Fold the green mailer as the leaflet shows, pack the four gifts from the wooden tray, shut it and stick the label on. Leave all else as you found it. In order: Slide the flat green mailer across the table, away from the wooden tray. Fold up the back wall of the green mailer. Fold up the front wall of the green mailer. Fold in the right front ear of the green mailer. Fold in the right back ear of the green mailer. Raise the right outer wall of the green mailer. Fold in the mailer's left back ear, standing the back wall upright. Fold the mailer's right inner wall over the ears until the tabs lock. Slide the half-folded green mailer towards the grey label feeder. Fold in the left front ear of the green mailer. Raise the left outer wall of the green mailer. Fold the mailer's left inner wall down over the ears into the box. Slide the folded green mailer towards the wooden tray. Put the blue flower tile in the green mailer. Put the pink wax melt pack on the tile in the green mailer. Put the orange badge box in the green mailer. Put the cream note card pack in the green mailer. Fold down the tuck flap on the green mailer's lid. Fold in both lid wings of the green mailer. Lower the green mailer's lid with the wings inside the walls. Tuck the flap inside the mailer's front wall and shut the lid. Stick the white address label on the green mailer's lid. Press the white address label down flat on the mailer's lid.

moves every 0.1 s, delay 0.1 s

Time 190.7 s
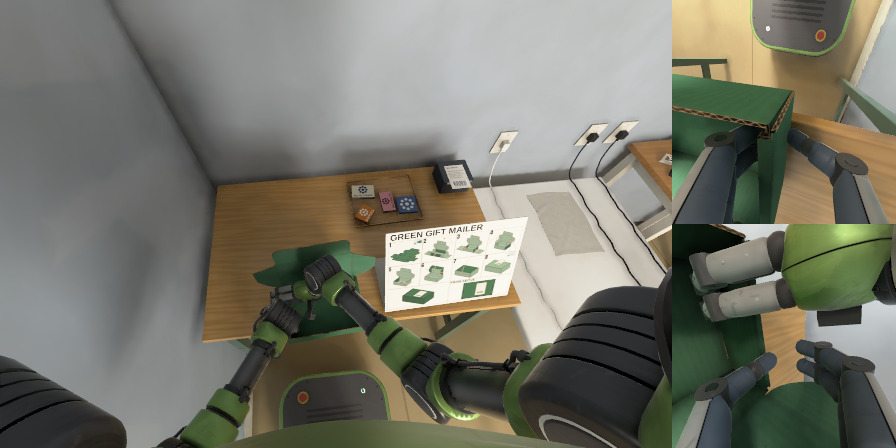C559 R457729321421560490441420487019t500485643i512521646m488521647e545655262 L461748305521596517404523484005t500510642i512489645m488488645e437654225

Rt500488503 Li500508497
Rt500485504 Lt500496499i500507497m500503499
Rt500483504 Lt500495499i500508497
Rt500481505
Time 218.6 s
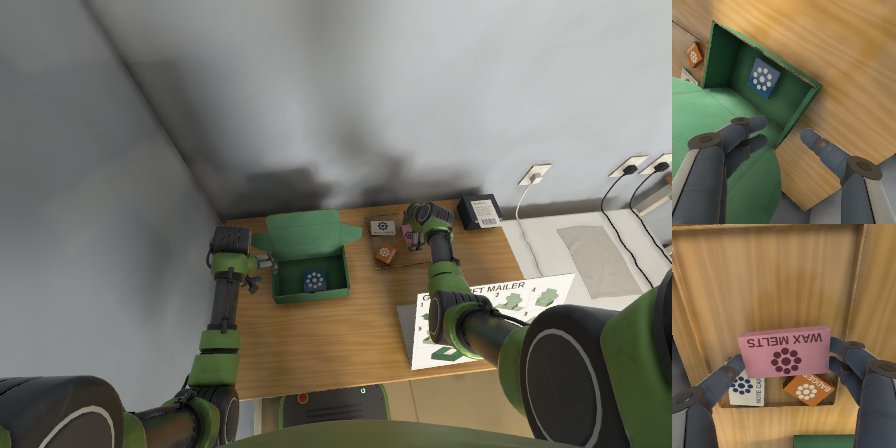C559 R563737383498600500523500403085t500451645i512553646m488553647e557649286 L446714336535591522423542452036t500527646i512474647m488475647e443656245

R466472468500477501500
R461485461500477501500
R458493456499477501500
R458496455499477500500
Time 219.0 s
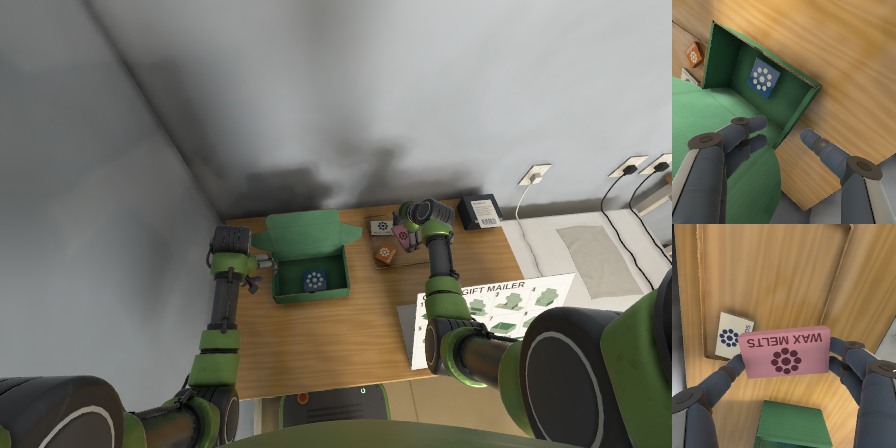C559 R553726374498600499546500411085t500451645i512553646m488553647e555653274 L446714336536591522423542452036t500527646i512474647m488475647e443656246

R458497455500476500500
R458498455500476500500
R457498457500476501500
R456498459500477501500
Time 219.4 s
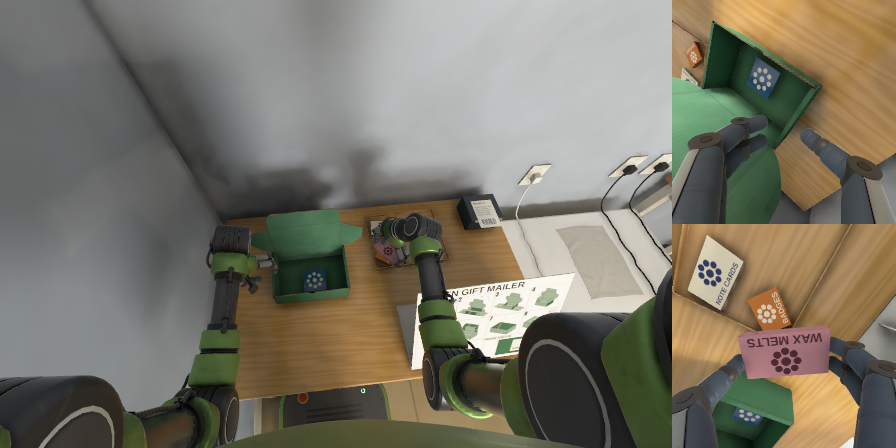C559 R540725361499600499566500425085t500451645i512553646m488553647e553655261 L446714336536591522423542452036t500527646i512474647m488475647e443656246

R455498466499477501500
R453499473499477500500
R451499483500477500500
R449500489500477500500
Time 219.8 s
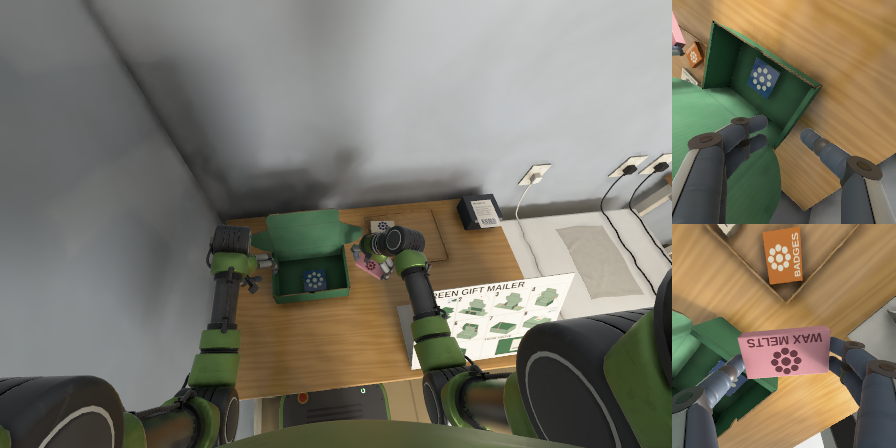C559 R523725347499600498586500448085t500451645i512553646m488553647e553656255 L446714337535591522423542452036t500527646i512474647m488475647e443656246

R448500493500477501500
R448501494499476501500
R448500495500476501500
R447500495500477501500
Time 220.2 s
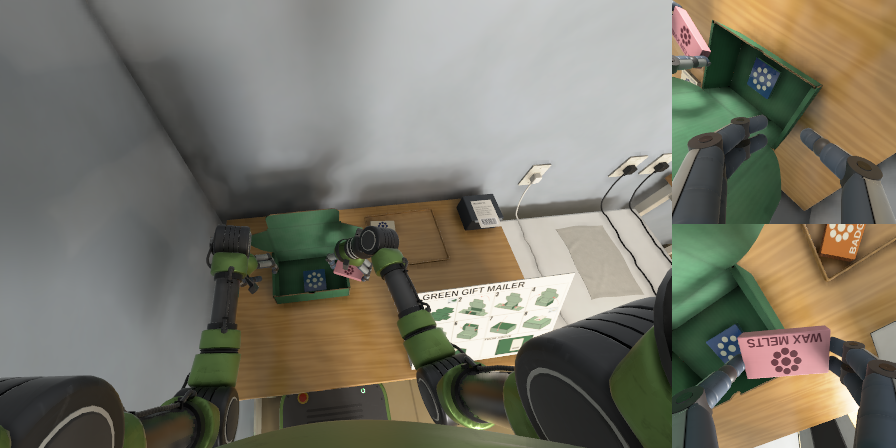C559 R506725344500600498596499473085t500451645i512553646m488553647e551655259 L446714336535591522423542452036t500527646i512474647m488475647e443656246

R447501495500477501500
R449505495500478501500
R460519497500482500500
R472534499500487500500
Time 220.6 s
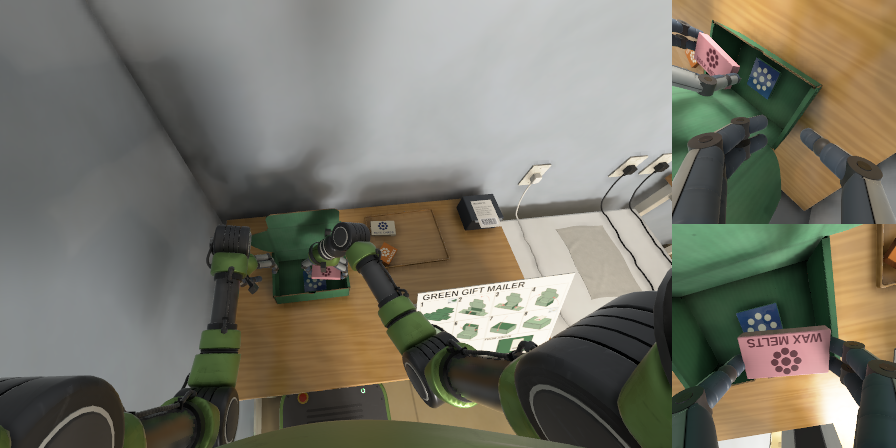C559 R488726342500600498600500501085t500451645i512553646m488553647e545654268 L446714336535591522423542452036t500527646i512474647m488475647e443656246

R485546500
R494548501500497501500
R499541500
R501529500
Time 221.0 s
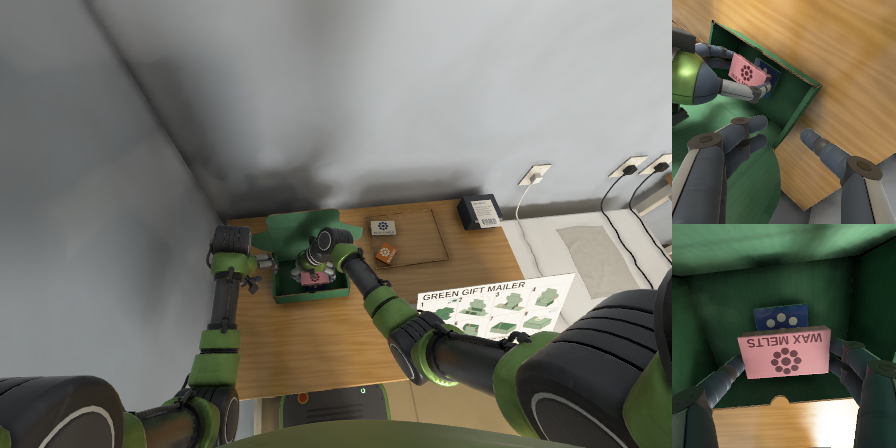C559 R481737342501600497599499512085t500451645i512553646m488553647e539651276 L446714336536591522423542452036t500527646i512474647m488475647e443656246

R501516499
hold
hold
hold
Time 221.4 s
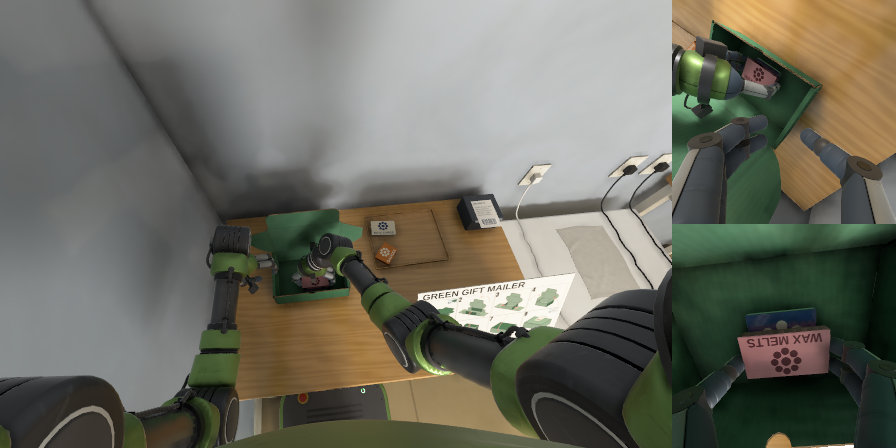C559 R481747342500600498599500512085t500451645i512553646m488553647e537650280 L446714336536591522423542452036t500527646i512474647m488475647e443656246

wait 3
R501500499
hold
hold
R501499500
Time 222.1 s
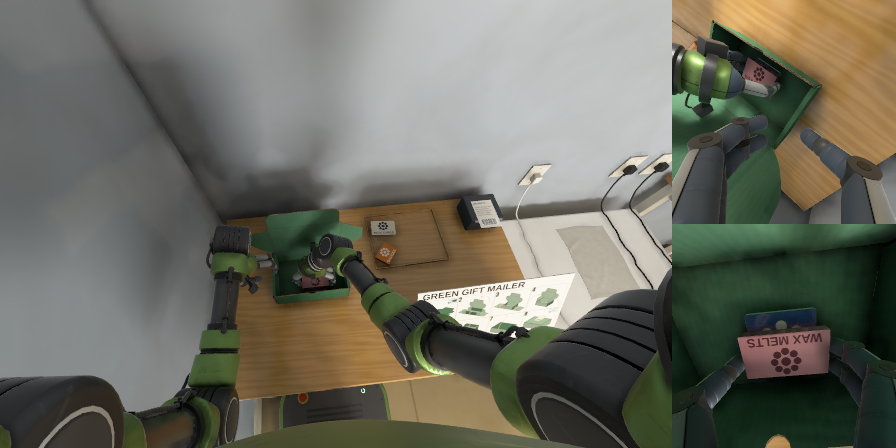C559 R481747342500600498599500512084t500451645i512553646m488553647e537650280 L446714336536591522423542452036t500527646i512474647m488475647e443656246

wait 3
Rt500506500i500495500m500496500
Rt500501500i500500501m500500501
Rt500498500i500502500m500501500
Rt500497500i500502500m500502500
Rt500496500i500503500m500503500
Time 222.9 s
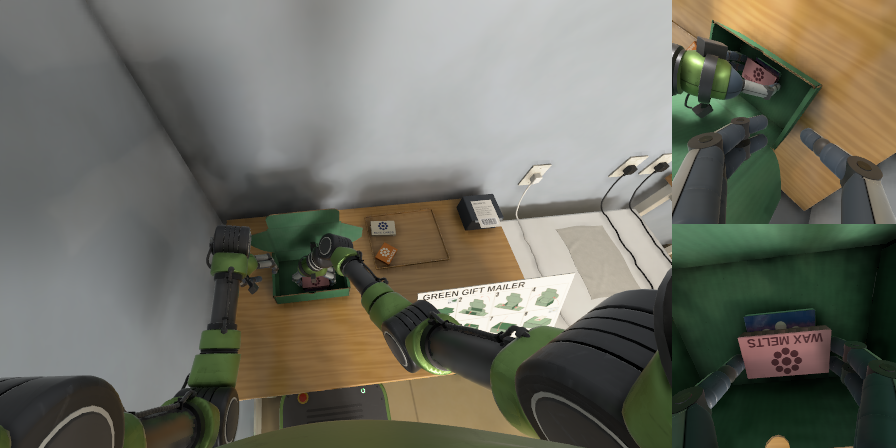C559 R481747342500600498599500512088t500450645i512555647m488555647e537650280 L446714336536591522423542452036t500527646i512474647m488475647e443656246

Rt500490500i500507500m500507500
Ri500505500m500506500
Rt500494500i500502500m500502500
Ri500499500
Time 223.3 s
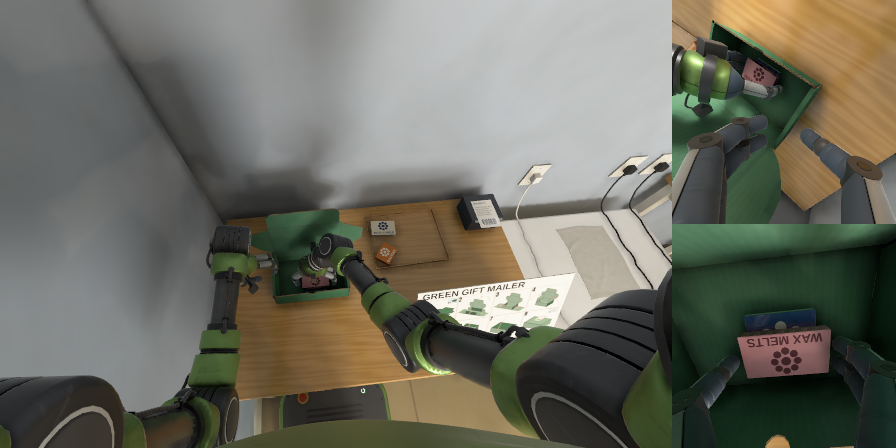C559 R481747342500600498599500512103t500441645i512560647m488561647e537650280 L446714336536591522423542452036t500527646i512474647m488475647e443656246

hold
Rm500499500
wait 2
R501480498t500509500i500492500m500492500
R501461498t500502500i500499500m500499500
R503446497t500506501i500496501m500497501
R508444497500501500500t500506500i500495500m500496500
